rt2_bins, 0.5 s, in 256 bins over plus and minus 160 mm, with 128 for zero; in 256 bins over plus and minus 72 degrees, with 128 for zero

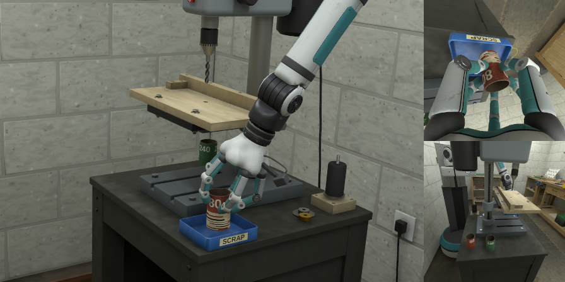R 531 463 91, 36 20 -91, 79 45 41, 47, tips 0 -31 146, 27 -10 146, 19 25 147, -19 26 147, -27 -9 147. Camera -207 1484 575, 58 -77 -28, -79 -61 5

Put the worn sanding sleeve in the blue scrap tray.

0 128 128 108 128 127 128 178 128 115 133 142 125 134 139 139 134 119 140 134 114 125 134
